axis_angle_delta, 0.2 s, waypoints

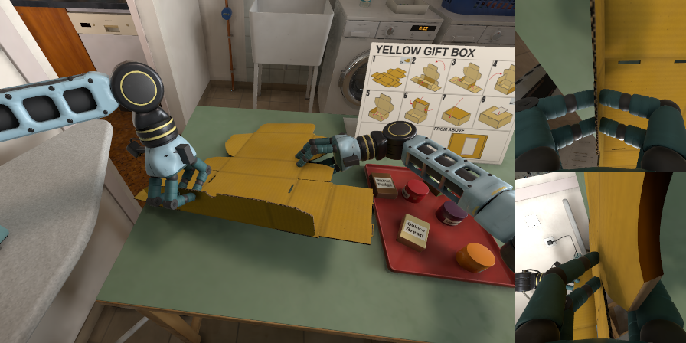R 556 -92 75, -4 95 -31, -24 -31 -92, 0, tips 19 -6 130, 19 6 131, -19 7 131, -19 -6 130. L 401 145 114, -23 -20 -95, 92 -36 -14, 0, tips 19 5 106, 19 -9 105, -19 -8 106, -19 5 106. Base. Head 2 47. Camera 133 3 492, 68 3 -73, 4 -100 0

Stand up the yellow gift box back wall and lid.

right position: 0.0 -0.2 0.2; rotation: 0.94 -0.16 -0.30 0.8; thumb: 0.0 2.0 -1.1; index: 0.0 -2.8 -1.9; middle: 0.0 -3.0 -2.0; ring: 0.0 2.7 -1.9
left position: 0.0 0.0 0.0; rotation: -0.78 0.58 -0.22 0.2; gripper: 0.0; thumb: 0.0 -0.3 -0.1; index: 0.0 0.6 -0.4; middle: 0.0 1.2 -1.2; ring: 0.0 -1.2 -1.1
base: 0.0 0.0 0.0
